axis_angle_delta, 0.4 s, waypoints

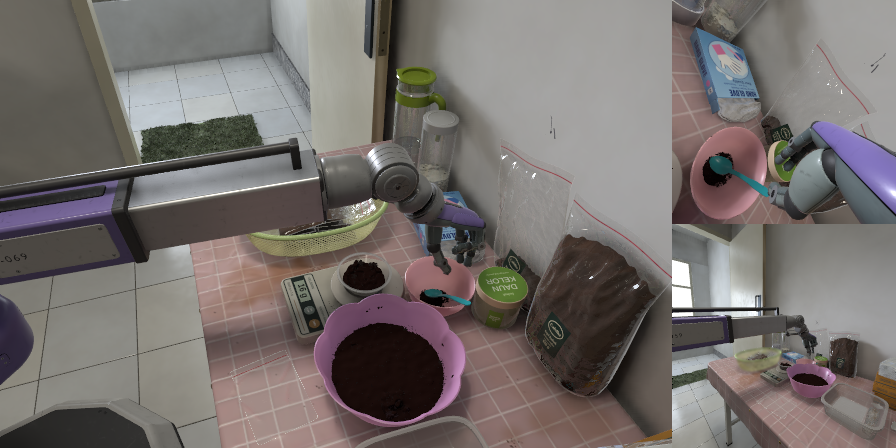R 542 -670 130, -18 -30 -94, 86 -52 0, 23, tips 15 28 122, 23 66 123, 6 67 123, -9 31 78, -18 32 70. Camera -72 -754 727, 67 34 -66, 45 -89 0

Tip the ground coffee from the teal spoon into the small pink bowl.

position: -0.5 -0.8 5.4; rotation: 0.85 -0.53 0.02 7.2; gripper: 2.5; thumb: 0.0 0.0 0.0; index: 0.0 0.0 0.0; middle: 0.0 0.1 0.0; ring: 0.0 0.0 -0.1; little: 0.0 0.0 0.0
